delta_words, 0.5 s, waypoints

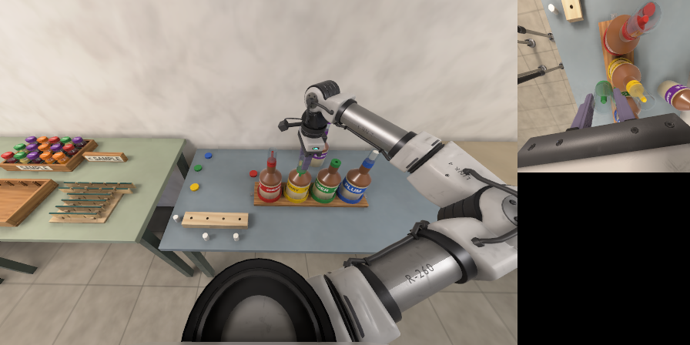R 154 414 423, -1 100 0, -5 0 100, 35. Base. Head 0 48. Camera 1461, 0 74 67, 100 0 0

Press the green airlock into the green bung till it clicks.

R right 107 up 29 away 49 close 9 B500500500 E500500
